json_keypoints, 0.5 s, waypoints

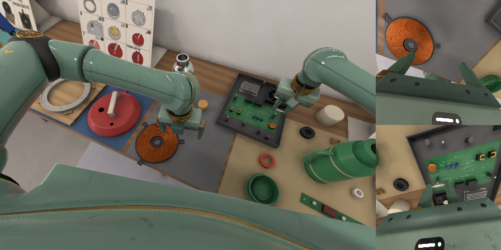R 509 -266 96, 4 -1 -100, 27 96 0, 31. L 341 75 108, 0 0 -100, 0 -100 0, 110. Base. Camera 119 12 586, 46 9 -88, 18 -98 0
{"right": {"points": [505.1, -264.5, 215.6, 502.5, -290.0, 95.7, 516.4, -241.2, 95.7]}, "left": {"points": [341.0, 74.8, 228.1, 340.9, 9.9, 108.1, 340.9, 139.9, 108.2]}, "base": [0.0, 0.0, 0.000]}

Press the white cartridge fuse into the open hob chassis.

{"right": {"points": [527.3, -123.8, 210.2, 523.5, -133.0, 90.2, 529.1, -113.8, 90.2]}, "left": {"points": [340.8, 74.7, 228.2, 340.8, 9.7, 108.2, 340.8, 139.7, 108.2]}}
